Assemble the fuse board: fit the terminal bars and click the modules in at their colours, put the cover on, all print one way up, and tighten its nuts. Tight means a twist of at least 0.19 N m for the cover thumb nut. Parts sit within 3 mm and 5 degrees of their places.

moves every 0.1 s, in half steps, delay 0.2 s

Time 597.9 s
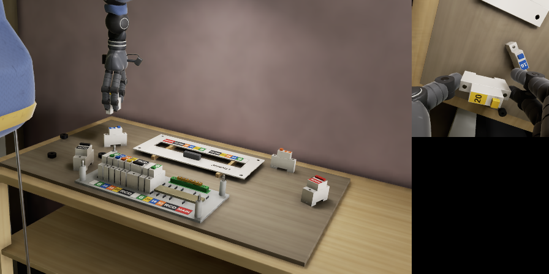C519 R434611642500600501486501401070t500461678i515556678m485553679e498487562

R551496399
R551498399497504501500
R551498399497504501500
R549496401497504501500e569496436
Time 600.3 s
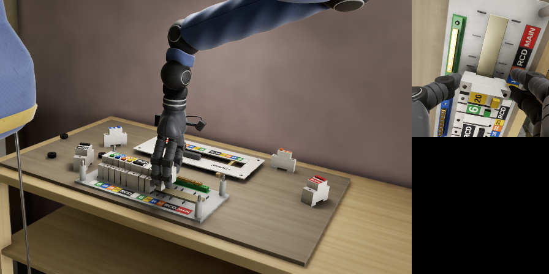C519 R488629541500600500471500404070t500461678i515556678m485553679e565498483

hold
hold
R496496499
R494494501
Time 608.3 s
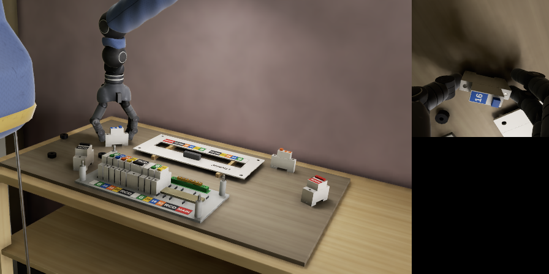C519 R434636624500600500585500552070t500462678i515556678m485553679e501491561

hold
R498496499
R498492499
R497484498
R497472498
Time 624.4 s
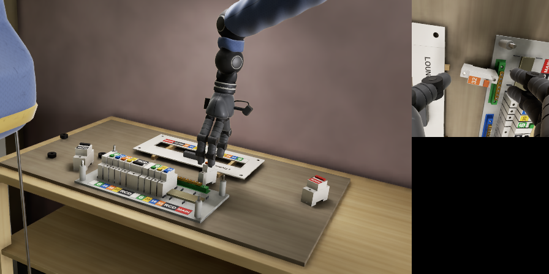C519 R516622560492599487463485408090t500443677i515555678m485555678e565490482

R497514501501504496500
R496530499
R493542496
R493542493501500498500
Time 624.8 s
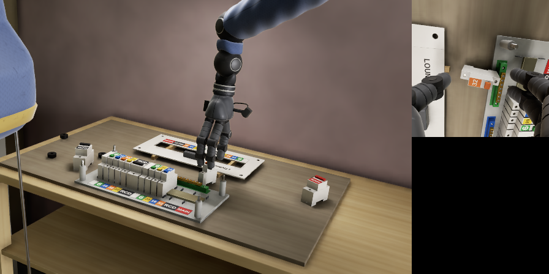C519 R516624560494599487461486409090t500443677i515555678m485555678e565491483

R494534494
R496522495
R495512497
hold
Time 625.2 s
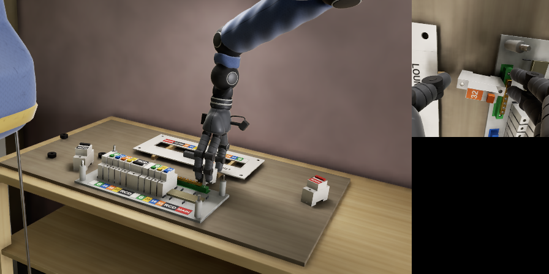C519 R516633559494599487461486409090t500443677i515555678m485555678e564496485

hold
hold
Rt500523500m500482500
R498498499t500519502m500486502
Rt500522499m500480498
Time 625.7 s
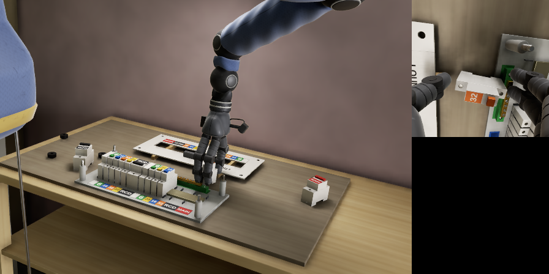C519 R515634559494599488461486409090t500443677i515555678m485555678e564497485

Rt500524497m500480497
Rt500526495m500479497
Rt500524495
Rm500476497
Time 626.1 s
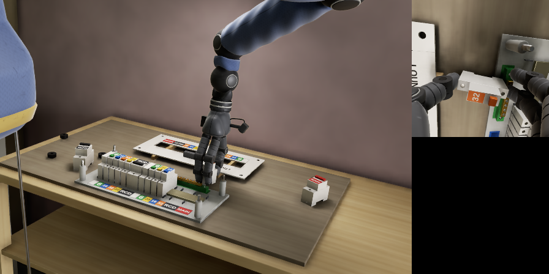C519 R515634559494599488461486409071t500459678i515555678m485550679e564497485

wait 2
R496496495
R497492498
R497484498
R498476499
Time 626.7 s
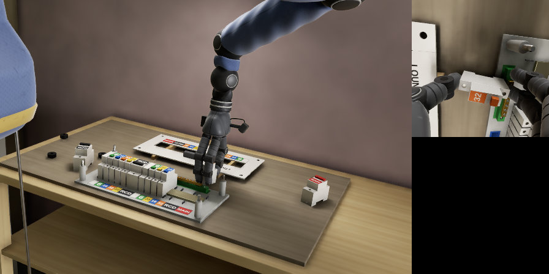C519 R516634559494599488460487409071t500460678i515555678m485551679e564497485

R501478503
R503482507e498490506
R501480503e499486504
R493472493
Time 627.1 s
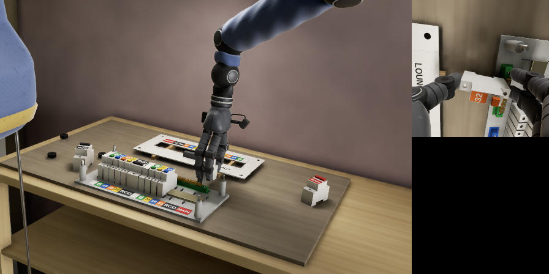C519 R516631559494599488461487409070t500461678i515555678m485553679e565495485

R473468472503496499500
R455470448507494497500
R438478430508492496500
R428490421509490497500e513506458
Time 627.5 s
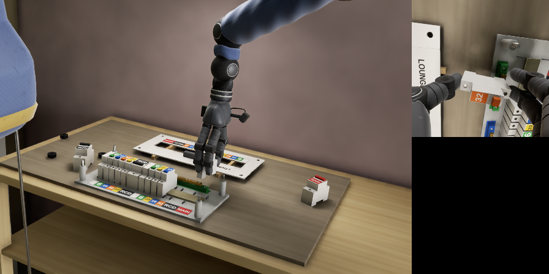C519 R514626558495599489462487408070t500462678i515555678m485553679e565492483

R433504427508490498500e512508465
R446512440506492499500
R465518462503496499500
R482518483
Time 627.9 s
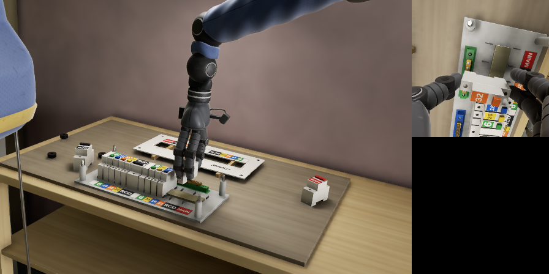C519 R500624542498600496468495405070t500462678i515555678m485553679e568493474

R493510493
hold
hold
hold
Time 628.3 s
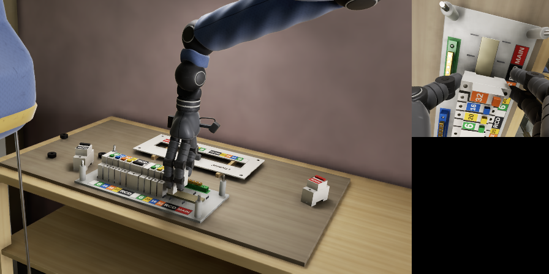C519 R496628537499600497470497405070t500462678i515555678m485553679e568496474

R489498505500498500500
R483500511
R483510511499498502500
R488518507
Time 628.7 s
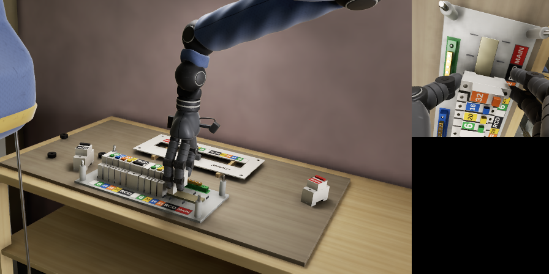C519 R495628537498600497470497405070t500462678i515555678m485553679e568496474

R493516503
R496510499
R497508498
R497508498
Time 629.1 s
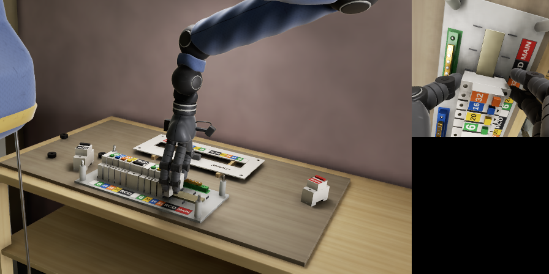C519 R493632539498600496471496404070t500462678i515555678m485553679e567498478

R497508498
R497512498
hold
hold
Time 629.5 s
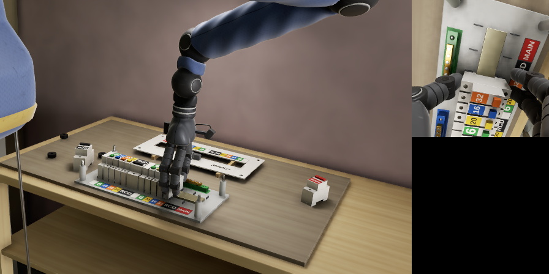C519 R493633539498600497471496404069t500462678i515555678m485554679e567499478

hold
R498504496t500509498m500486499
R498498496t500499500m500499500
R496498495t500498500i500502500m500501500
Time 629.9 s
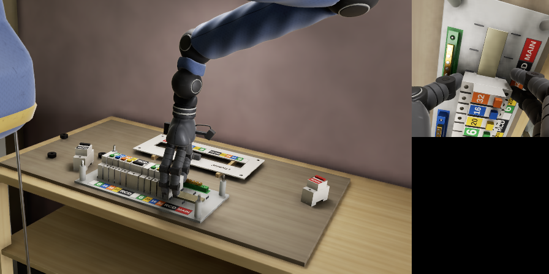C519 R493634539497600497471496404069t500463678i515555678m485555679e567499478

R496496495t500497500i500503500m500502500
R496488495t500497500i500505500m500503500e501488498
R494482494i500503500m500504500e503484495
R496484495t500499500i500499500m500501500e503492492
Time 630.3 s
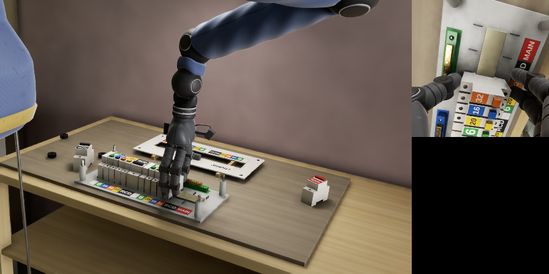C519 R493633539497600497471496404075t500459678i515557678m485556679e567499478

Rt500499501m500497500e503500492
hold
Rt500501500
Ri500499500
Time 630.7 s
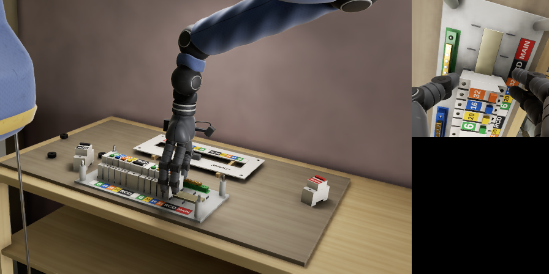C519 R493631538497600497471496404079t500456678i515558678m485558679e567497478

Rt500502500
R496498499
Rt500502500
hold
hold
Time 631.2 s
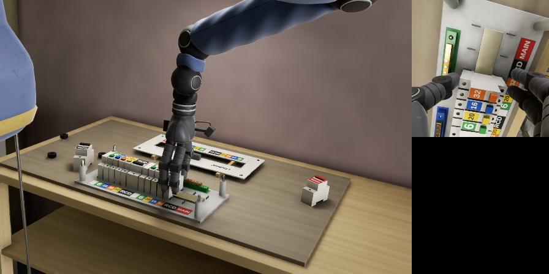C519 R493631538498600496471496404077t500457679i515557678m485556679e567497478

hold
R497488501t500504499i500498500m500498500
R494474501500502500500
R484456506501514498500i500499500
R471444512501530498500
R450448522498550499500t500490500m500501500
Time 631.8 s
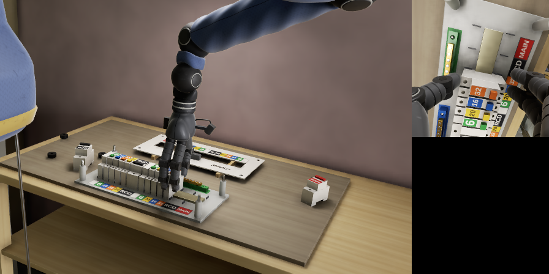C519 R493629538497600497470496405074t500459678i515556678m485554679e567496477

R436458532498566499500t500486500
R431474535498572499500t500486499m500501499
R429486534500574500500e471498569
R429494534501576498500t500495499e467500574
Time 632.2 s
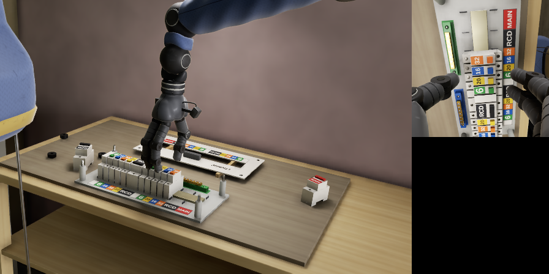C519 R483618543497600498438496421080t500453678i515555678m485554679e564493486

R430496533499578497500e466508573
R428498532500576500500e466512566
R428498532500576500500
R427496533501578498500
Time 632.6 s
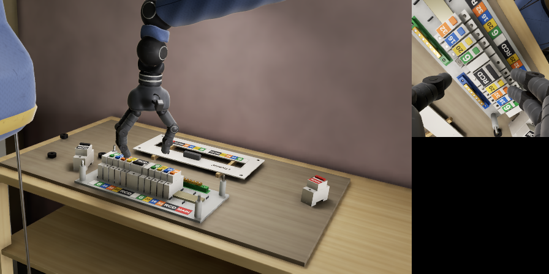C519 R468617551498600498405498468089t500444677i515555678m485555678e557493503

R426496535501578498500
R423498535498578499500e449518569
R425498537498580499500e448512567
R425498534500580500500e445498564
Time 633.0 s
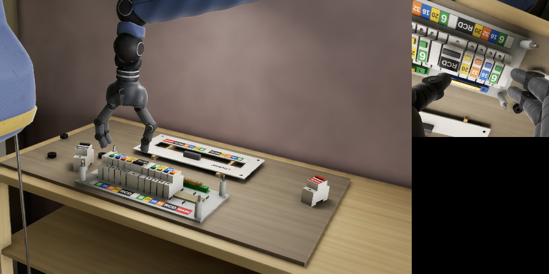C519 R452617559499600500404499527089t500443677i515555678m485555678e546496520

R427498533501576498500e441478567
R427498533500576500500
R429498534500578500500
R436500532500572500500e438468557
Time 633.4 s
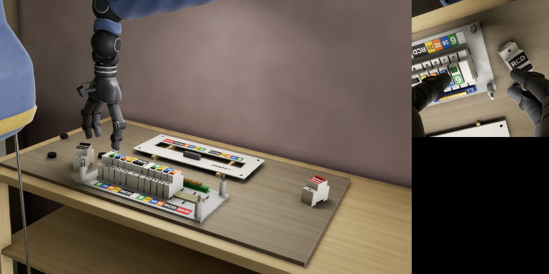C519 R436617567499600499436500577089t500443677i515555678m485555678e532495537

R442506526500560500500
R458510520500542500500
R478520507500522500500
R492514502502510501500
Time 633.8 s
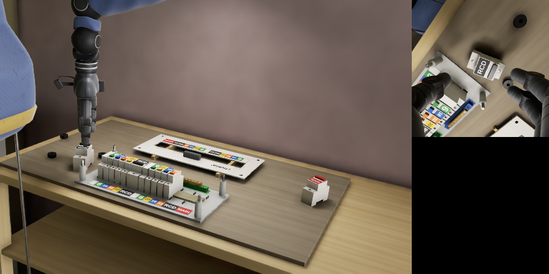C519 R422618574500600499484501599089t500443677i515555678m485555678e518492549

hold
hold
hold
hold
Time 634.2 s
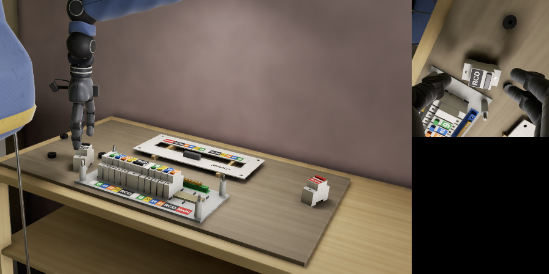C519 R420621575499600499496501600089t500443677i515555678m485555678e516496550

R498510499
R498522499
R497538498
R497548498
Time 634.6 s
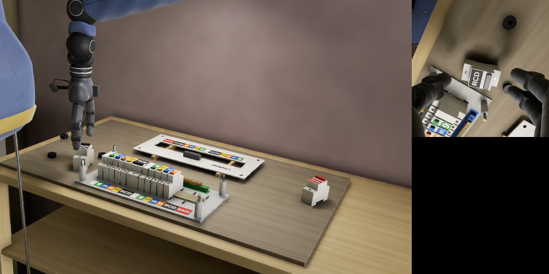C519 R419622576499600499495501600089t500443677i515555678m485555678e516497550

R497548498501498498500e493532503
R497538498e493524503
R498522499e498516499
R498512499
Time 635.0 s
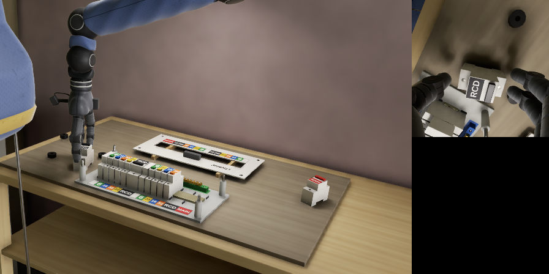C519 R419632575499600499495501600089t500443677i515555678m485555678e515504551

R497504498
hold
hold
hold
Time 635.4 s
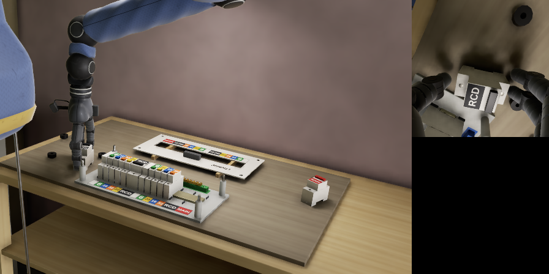C519 R419636575500600499494501600089t500443677i515555678m485555678e514506551

Rt500523500m500483500
Rt500520502m500487502
R498498499t500522500m500481499
Rt500524497m500480497
Rt500525495m500479497
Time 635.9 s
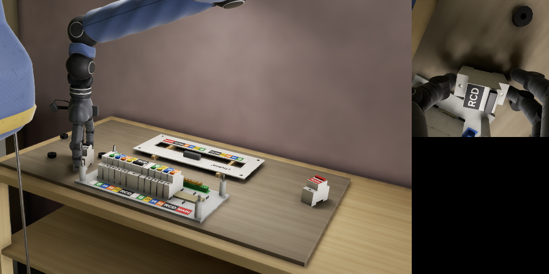C519 R419636575500600499494501600074t500456678i515555678m485549679e514506551

Rt500523495m500477497
Rt500520496m500475497
Rm500473497
hold
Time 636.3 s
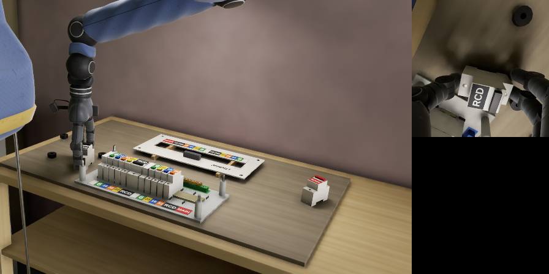C519 R419635575500600499494501600070t500462678i515555678m485553679e515506551

hold
R498496499
R498492499
R496486499
R497476498
R502456497500496500500
R512438493500488500500
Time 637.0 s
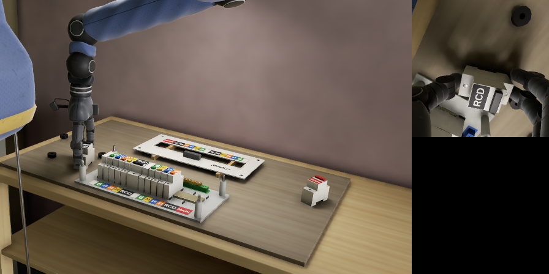C519 R419634575499600499495501600070t500462679i515555678m485553679e515505551

R533426483500468500500e537438474
R552424472498448499500e550428461
R567432465500434500500e564434444
R575446459499424502500e573444431
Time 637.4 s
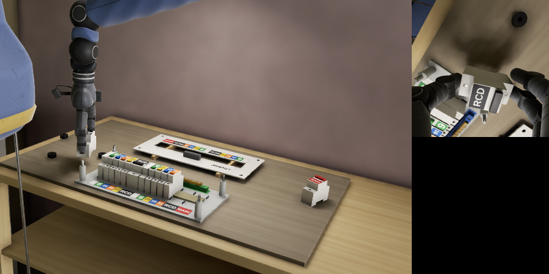C519 R423622574499600499482500598070t500462679i515555678m485553679e520496548

R581460458498420499500
R580472460498420499500
R580484460498420499500
R580490460498422499500e563478420
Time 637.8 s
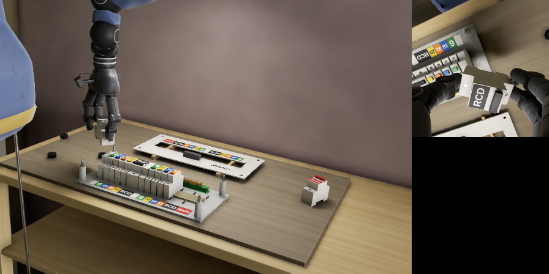C519 R440610565499600500433500574070t500462679i515555678m485553679e534482534

R577494460500424500500e557482418
R574494461500424500500e553490417
R575496459501424498500e553492413
R575496459501424498500
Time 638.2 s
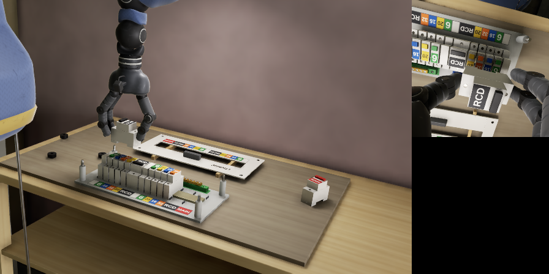C519 R458608556499600499403499523070t500462679i515555678m485553679e548478517

R574498461498426499500
R573498462498426499500
R570496463500426500500e538496407
R572496461501428498500e533496407
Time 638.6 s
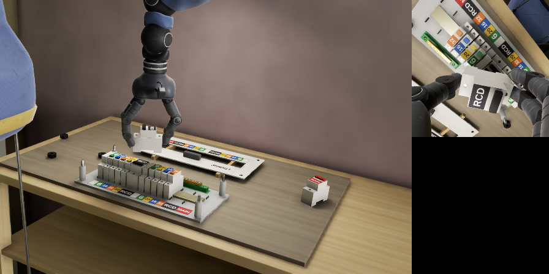C519 R475608547499600499406499465070t500462679i515555678m485553679e558477497

R572496461501428498500e531502403
R572496461500428500500e528506401
R564508466500436500500e521510418
R540546476498456499500
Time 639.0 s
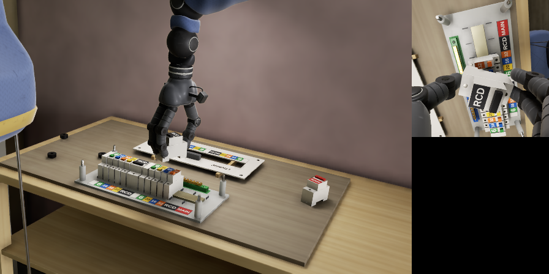C519 R492608539499600500439499421070t500462679i515555678m485553679e566476476

R519576489499478497500
R504578498501492498500e507568493
R498560499e506568492
R498538496e504544491
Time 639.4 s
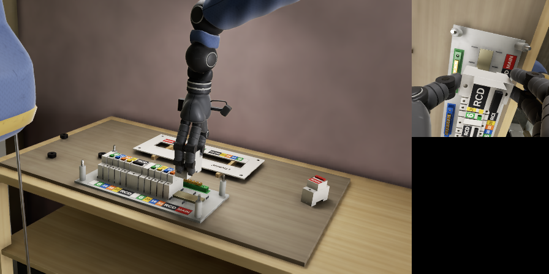C519 R502618534499600499470499405070t500462679i515555678m485553679e569481468

R497518498e503526492
R495506497e503516492
Re503508492
hold
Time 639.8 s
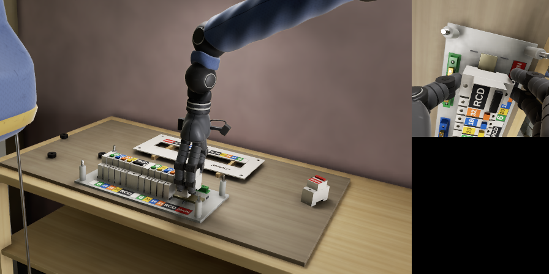C519 R503628534500600499471499404070t500462679i515555678m485553679e570492467

hold
R489496505
R482498509501498503500
R483508508
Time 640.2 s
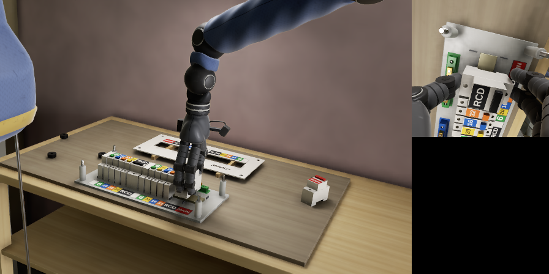C519 R502629534500600500471499404070t500462679i515555678m485553679e570492467

R488516504499498502500
R493516500
R496510499
R498508499
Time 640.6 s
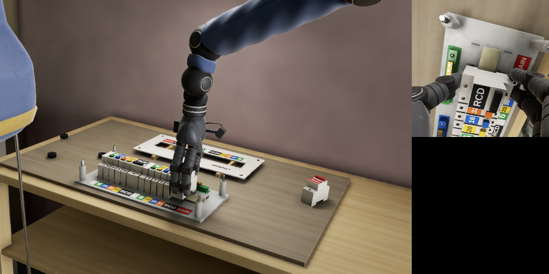C519 R500631536498600499472499404070t500462679i515555678m485553679e569494470

R498508499
R497508498
R497512498
R498516499
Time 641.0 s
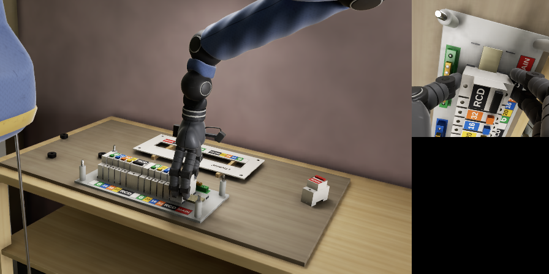C519 R499633536498600499472499404070t500462678i515555678m485554679e569495471

R497520498
hold
R498512496
R498510496501500498500
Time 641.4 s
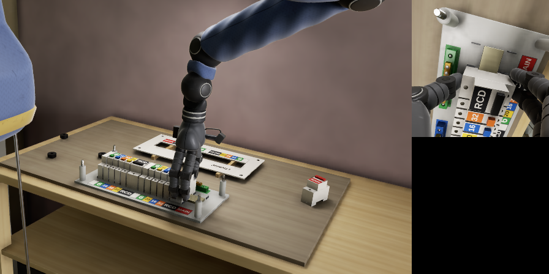C519 R499635536498600499472499404069t500463678i515555678m485554679e569496471

hold
Rt500513498m500478499
R498504496t500504499m500493500
R498498496t500499500i500501500m500501500
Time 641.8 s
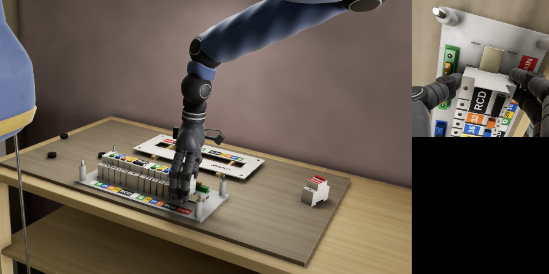C519 R499635536498600500472499404069t500463678i515555678m485554679e569496471

R498496496t500498500i500503500m500502500
R498494496t500497500i500504500m500503500
R496486495t500496500i500505500m500504500
R494480494t500485500i500502500m500504500e502486494
